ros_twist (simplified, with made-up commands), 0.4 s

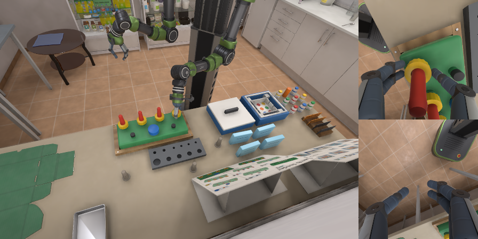R 396 -390 212, 0 0 -100, -37 93 0, 37, tips 0 -28 146, 12 27 147, -12 26 147. L 521 118 92, -1 -1 -100, 92 38 -1, 52, tips 0 34 145, 12 -35 147, -12 -35 147. Base. Camera 1076 426 814, -56 -29 -78, -51 86 4

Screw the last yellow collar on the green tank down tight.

right_twist: {linear: {x: 0.000, y: -0.001, z: 0.000}, angular: {x: 0.00, y: 0.00, z: 0.00}}
right_gripper: {position: 0.038}
right_thumb: {thumb_x: 0.000, thumb_y: 0.000, thumb_z: 0.000}
right_index: {index_x: 0.000, index_y: 0.000, index_z: 0.000}
right_middle: {middle_x: 0.000, middle_y: 0.000, middle_z: 0.000}
left_twist: {linear: {x: -0.003, y: 0.002, z: -0.001}, angular: {x: 0.01, y: -0.02, z: 2.08}}
left_gripper: {position: 0.053}
left_thumb: {thumb_x: 0.000, thumb_y: 0.005, thumb_z: 0.001}
left_index: {index_x: 0.000, index_y: 0.000, index_z: 0.000}
left_middle: {middle_x: 0.000, middle_y: 0.000, middle_z: 0.000}
cmd_vel: {linear: {x: 0.000, y: 0.000}, angular: {z: 0.000}}
